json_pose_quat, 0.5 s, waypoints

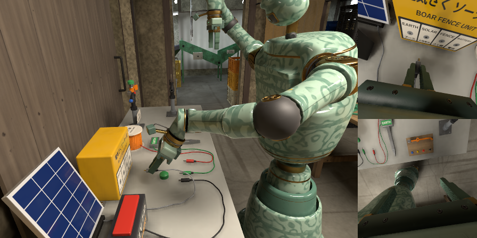R 308 -273 433, 0 0 -100, 0 -100 0, 110. L 622 177 72, 57 -5 -82, -8 -100 1, 13. Base. Camera 571 813 499, -7 -93 -37, -100 9 -4
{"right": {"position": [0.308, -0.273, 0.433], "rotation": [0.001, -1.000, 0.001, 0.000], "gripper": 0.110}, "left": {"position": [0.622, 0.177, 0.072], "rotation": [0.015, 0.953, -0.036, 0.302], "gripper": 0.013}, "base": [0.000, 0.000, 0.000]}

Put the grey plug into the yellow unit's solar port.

{"left": {"position": [0.676, 0.164, 0.061], "rotation": [0.016, 0.952, -0.039, 0.303], "gripper": 0.000}}
